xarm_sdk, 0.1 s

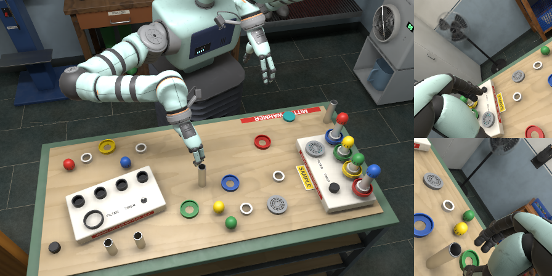R 525 -318 1018, -1 0 -100, 100 -8 -1, 28, tips 13 20 104, 20 60 105, 5 60 105. L 462 -74 1166, 0 0 -100, -100 0 0, 81, tips 13 10 103, 18 -89 104, 3 -90 105. Base. Camera 1020 -585 1806, -52 33 -79, 53 85 0
right.set_servo_cartesian([525.4, -317.7, 1018.5, -179.5, -0.1, 85.4])
right.set_gripper_position(290)
right.move_thumb(12.9, 20.1, 104.2)
right.move_index(19.6, 60.0, 105.3)
right.move_middle(5.2, 60.4, 105.0)
left.set_servo_cartesian([462.2, -74.3, 1166.5, 179.9, 0.1, -90.0])
left.set_gripper_position(850)
left.move_thumb(12.7, 10.3, 103.3)
left.move_index(17.8, -89.0, 104.3)
left.move_middle(3.4, -89.5, 105.3)
base.move(0.0, 0.0, 0.0)

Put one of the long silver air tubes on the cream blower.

right.set_servo_cartesian([541.4, -305.6, 995.7, -179.9, 0.0, 85.0])
right.set_gripper_position(345)
right.move_thumb(12.9, 16.3, 104.6)
right.move_index(19.5, 62.4, 105.5)
right.move_middle(5.2, 61.2, 105.2)
left.set_servo_cartesian([462.2, -74.4, 1166.5, 179.9, 0.1, -90.0])
base.move(-0.1, 0.2, 0.0)
